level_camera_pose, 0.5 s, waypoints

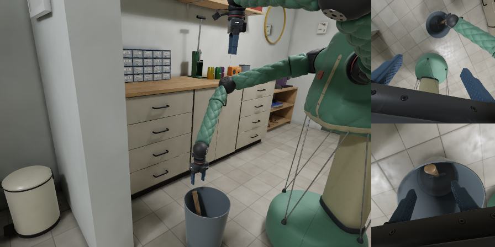R 105 749 1090, -1 100 0, 82 1 57, 66. L 201 3 963, 0 100 0, 8 0 100, 110. Camera 1132, 1 33 94, 100 -4 0
R526687523499600500582501557066 L550501491500600500508500600110

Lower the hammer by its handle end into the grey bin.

R528672520500600500582500557070
